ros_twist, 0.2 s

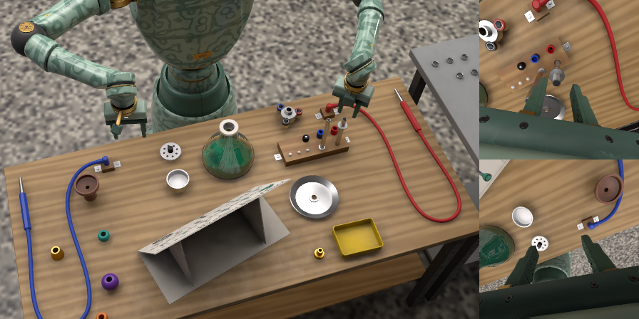R 463 -301 254, 1 0 -100, -22 -98 0, 68. L 531 354 200, 0 1 -100, 67 74 0, 36. Base. Camera 1534 -367 1719, -51 19 -84, 31 95 3

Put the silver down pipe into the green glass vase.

right_twist: {linear: {x: 0.000, y: 0.000, z: 0.000}, angular: {x: 0.00, y: 0.00, z: 0.00}}
right_gripper: {position: 0.068}
left_twist: {linear: {x: 0.013, y: -0.021, z: -0.072}, angular: {x: 0.00, y: 0.00, z: 0.00}}
left_gripper: {position: 0.036}
cmd_vel: {linear: {x: 0.000, y: 0.000}, angular: {z: 0.00}}
